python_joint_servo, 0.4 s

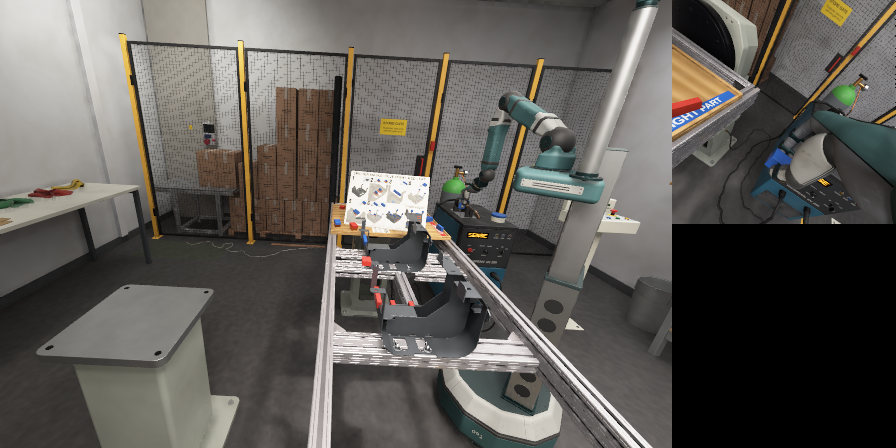R joints 37 55 124 -37 16, 444 -259 103, 12 11 -99, 65 -76 0, 8, tips 14 34 124, 20 56 125, 4 58 125. Torso joints 937. Base. Camera -62 1442 517, 62 -71 -34, -74 -67 5
arm.servo_j([0.645, 0.958, 2.172, -0.652, 0.272])
arm.gripper.move(0.008)
arm.move_thumb(0.014, 0.034, 0.124)
arm.move_index(0.020, 0.056, 0.125)
arm.move_middle(0.004, 0.058, 0.125)
torso.move(0.937)
base.move(0.000, 0.000, 0.000)

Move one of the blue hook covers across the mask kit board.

arm.servo_j([0.646, 0.956, 2.177, -0.657, 0.271])
arm.gripper.move(0.000)
arm.move_thumb(0.015, 0.051, 0.118)
arm.move_index(0.020, 0.047, 0.121)
arm.move_middle(0.004, 0.051, 0.122)
base.move(0.115, 0.008, 0.147)
